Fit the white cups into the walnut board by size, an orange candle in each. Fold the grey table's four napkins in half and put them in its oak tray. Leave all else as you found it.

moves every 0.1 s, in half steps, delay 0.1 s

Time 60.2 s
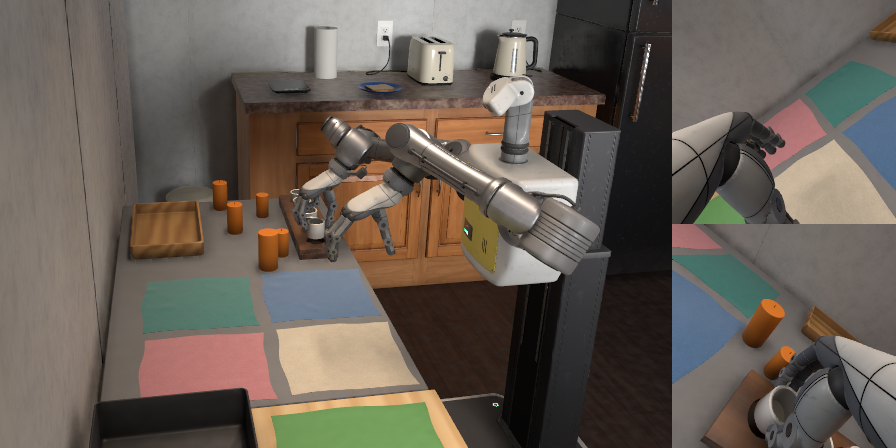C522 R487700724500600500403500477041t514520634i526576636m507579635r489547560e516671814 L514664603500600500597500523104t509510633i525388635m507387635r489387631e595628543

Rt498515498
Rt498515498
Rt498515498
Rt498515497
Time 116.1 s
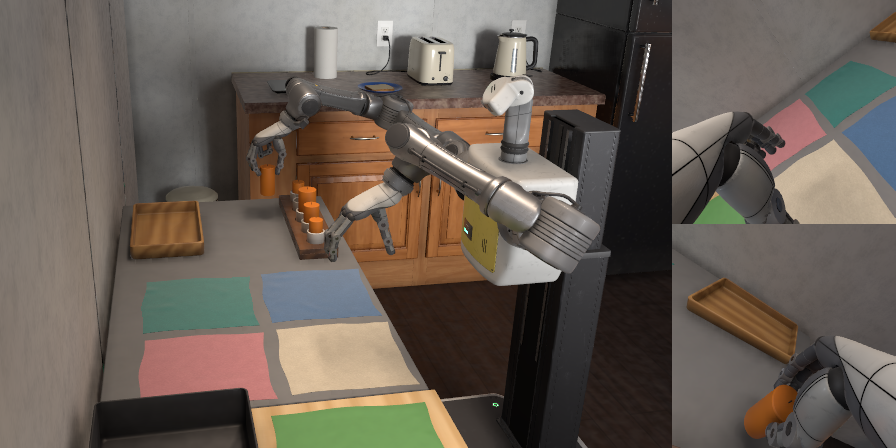C522 R451682781499600501400499493037t514522634i526574635m507576635r489546560e544650833 L514664603500600500597500523104t509510633i525388635m507387635r489387631e595627543

R584494501t500519496
R578496502498498498500t500519496e595346474
R570496503t500519496e584356458
R554498506t500519496e563406466
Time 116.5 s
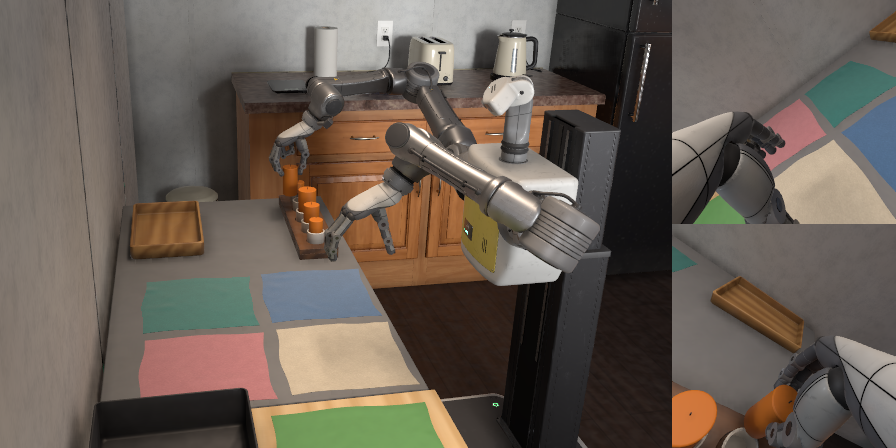C522 R468682781500600501400500491037t514522634i526574635m507576635r489546560e562625833 L514663603500600500597500523104t509510633i525388635m507387635r489387631e595628543

R540504507t500519496
R525512505t500519496i499492498
R513514504t500519496
R506508501t500519496
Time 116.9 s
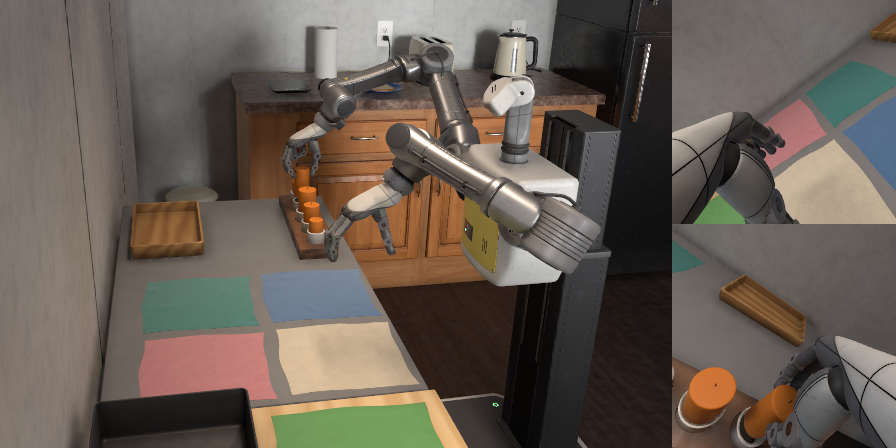C522 R475683782500600500400500491037t514523634i526574635m507576635r489546560e572611827 L514663603500600500597500523104t509510633i525388635m507387635r489387631e595628543

R504502499t500519496
R502498500t500519496
Rt500519496
Rt500519496
R502498500t500519496
R502500502t500519496
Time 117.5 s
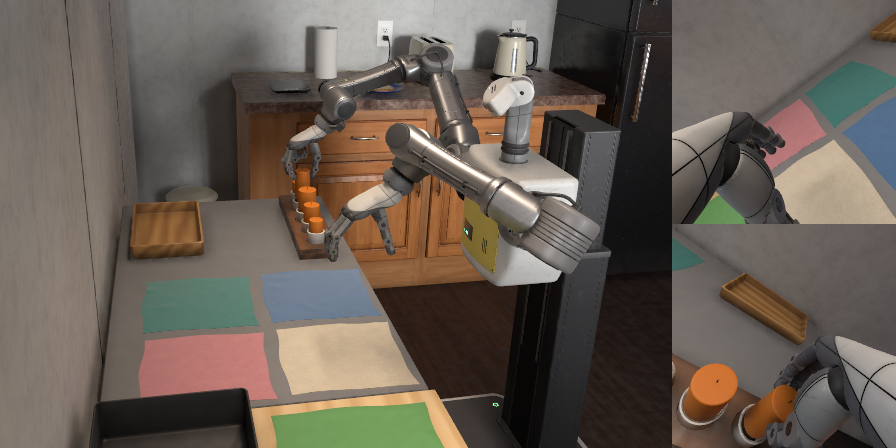C522 R475684782500600500400500491037t514523634i526574635m507576635r489546560e572611827 L514663603500600500597500523104t509510633i525388635m507387635r489387631e595628543

R500502502t500519496
R500504502t500519496
R500506500t500519496
R502506500t500519496
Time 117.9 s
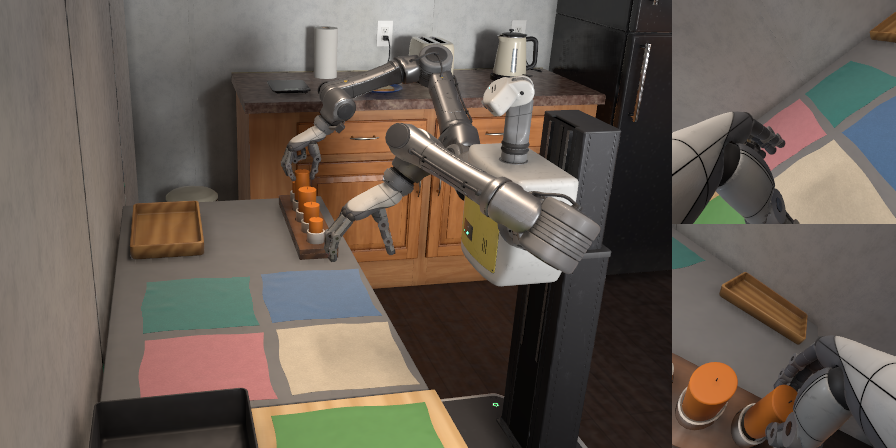C522 R475686782500600500400500491037t514523634i526574635m507576635r489546560e572612828 L514663603500600500597500523104t509510633i525388635m507387635r489387631e595628543

R502506500t499519496
R504512499t499519496
R504516499t499519496
R504518499t499519496
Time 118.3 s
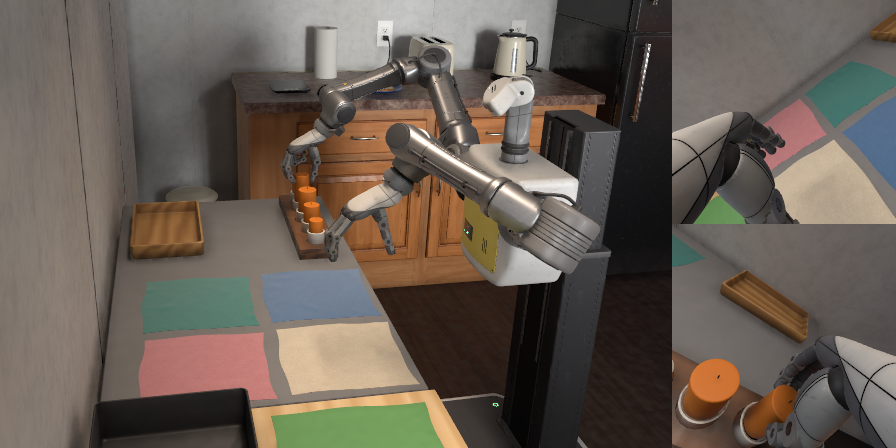C522 R475688782500600500400500491037t514522634i526574635m507576635r489546560e571612828 L514663603500600500597500523104t509510633i525388635m507387635r489387631e595628543

R502518500t499519496
R502518500t499519496
R502518500t499519496
R504518499t499519496
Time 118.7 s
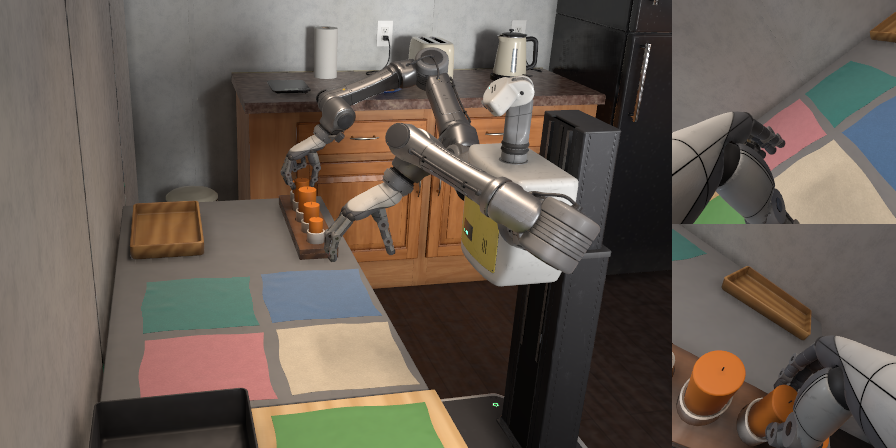C522 R474693782500600500400500491037t514522634i526574635m507576635r489546560e569614829 L514663603500600500597500523104t509510633i525388635m507387635r489387631e595628543

R502514502t499519496
R502508502t499519496
R502504500t499519496
Rt499519496
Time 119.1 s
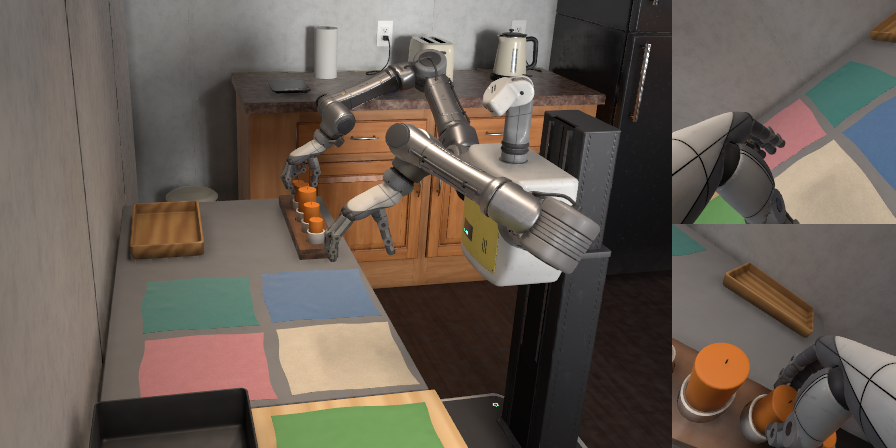C522 R474695782500600500400500491037t514522634i526574635m507576635r489546560e568615829 L514663603500600500597500523104t509510633i525388635m507387635r489387631e595628543

Rt499519496
Rt499519496
Rt499519496
Rt499510498i499496499m500495498
Rt500501500i500499500m500499500
Rt500499500i500501500m500501500
hold
Rt500499500i500501500m500501500
Ri500501500m500501500
Rt499496500i500505500m500506500r500500501
Rt499493500i500510500m500509500r500498505
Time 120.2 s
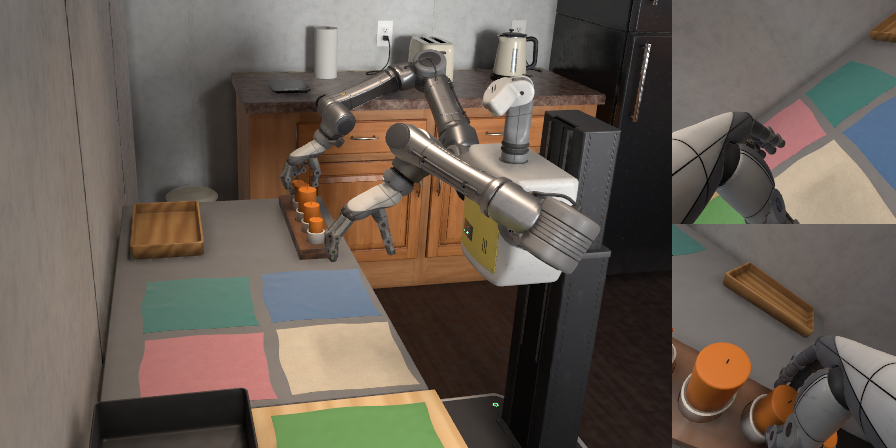C522 R474696782500600500400500491042t514520634i526577635m507578635r489546560e568616829 L514664603500600500597500523104t509510633i525388635m507387635r489387631e595628543

Rt499492500i500511500m500509500r500497507
Rt499496500r500497507
Rr500499506
Rm500501500r500500504
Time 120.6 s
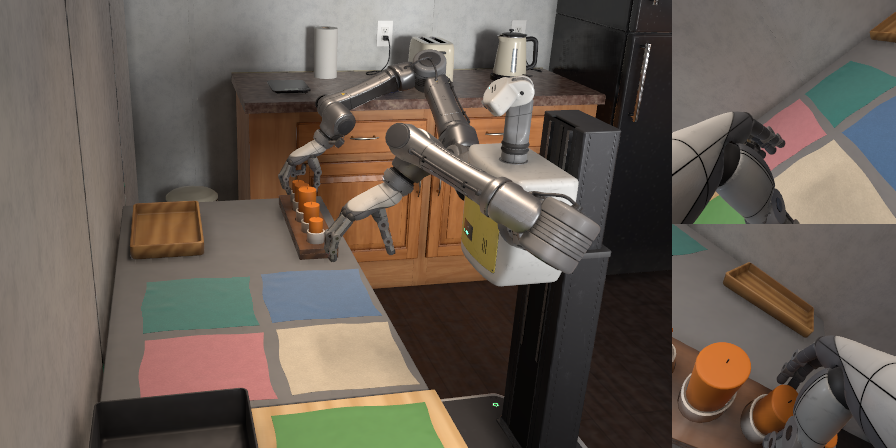C522 R474696782500600500400500491059t512513634i526587635m507588635r489543567e568616829 L514664603500600500597500523104t509510633i525388635m507387635r489387631e595628543

hold
Rr500500501
Rr500500501
Ri499500500
hold
R502494500 L502494500
R502484500e498486500 L502484500e498486500
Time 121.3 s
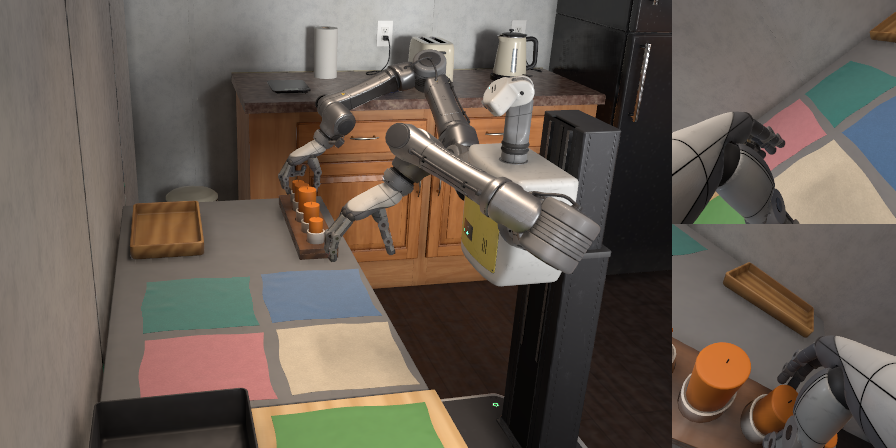C522 R474696782500600500400500491060t512513634i525588635m507588635r489543571e568616829 L514663603500600500597500523104t509510633i525388635m507387635r489387631e595628543

R502466502e498470500 L502468500e498468500
R504452501e498460502 L504454499e498458500
R504444499e500456500 L504444499e496454501
R502448500e498458500 L502448500e496456501
